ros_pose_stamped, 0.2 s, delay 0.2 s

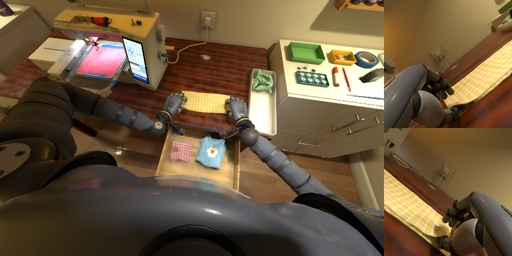R 522 -99 231, 59 21 -78, 74 24 62, 22, tips 15 28 124, 21 66 125, 4 66 125, -13 66 122, -28 68 109. L 497 131 232, 61 -16 -78, -75 19 -63, 22, tips 15 -28 125, 21 -65 125, 4 -65 125, -12 -66 122, -28 -68 109. Base. Camera 110 11 802, 41 8 -91, 19 -98 0
right_pose: {position: {x: 0.5215, y: -0.0987, z: 0.2307}, orientation: {x: 0.554, y: 0.764, z: 0.274, w: 0.186}}
right_gripper: {position: 0.0224}
right_thumb: {thumb_x: 0.0153, thumb_y: 0.0284, thumb_z: 0.1244}
right_index: {index_x: 0.0206, index_y: 0.0657, index_z: 0.1252}
right_middle: {middle_x: 0.0040, middle_y: 0.0659, middle_z: 0.1251}
right_ring: {ring_x: -0.0127, ring_y: 0.0663, ring_z: 0.1219}
right_little: {little_x: -0.0278, little_y: 0.0679, little_z: 0.1093}
left_pose: {position: {x: 0.4968, y: 0.1311, z: 0.2319}, orientation: {x: -0.577, y: 0.745, z: -0.265, w: 0.203}}
left_gripper: {position: 0.0221}
left_thumb: {thumb_x: 0.0149, thumb_y: -0.0282, thumb_z: 0.1247}
left_index: {index_x: 0.0213, index_y: -0.0651, index_z: 0.1251}
left_middle: {middle_x: 0.0040, middle_y: -0.0655, middle_z: 0.1250}
left_ring: {ring_x: -0.0123, ring_y: -0.0660, ring_z: 0.1217}
left_little: {little_x: -0.0280, little_y: -0.0676, little_z: 0.1094}
base: {forward: 0.0000, left: 0.0000, turn_left: 0.000}

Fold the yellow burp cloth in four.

right_pose: {position: {x: 0.5216, y: -0.0995, z: 0.2321}, orientation: {x: 0.554, y: 0.764, z: 0.274, w: 0.186}}
right_thumb: {thumb_x: 0.0152, thumb_y: 0.0284, thumb_z: 0.1246}
right_index: {index_x: 0.0204, index_y: 0.0660, index_z: 0.1256}
right_middle: {middle_x: 0.0043, middle_y: 0.0664, middle_z: 0.1250}
right_little: {little_x: -0.0278, little_y: 0.0680, little_z: 0.1093}
left_pose: {position: {x: 0.4959, y: 0.1309, z: 0.2337}, orientation: {x: -0.577, y: 0.745, z: -0.265, w: 0.203}}
left_gripper: {position: 0.0224}
left_thumb: {thumb_x: 0.0146, thumb_y: -0.0275, thumb_z: 0.1240}
left_index: {index_x: 0.0213, index_y: -0.0658, index_z: 0.1251}
left_middle: {middle_x: 0.0045, middle_y: -0.0656, middle_z: 0.1251}
left_ring: {ring_x: -0.0123, ring_y: -0.0661, ring_z: 0.1217}
left_little: {little_x: -0.0280, little_y: -0.0678, little_z: 0.1094}
base: {forward: 0.0002, left: 0.0000, turn_left: 0.000}
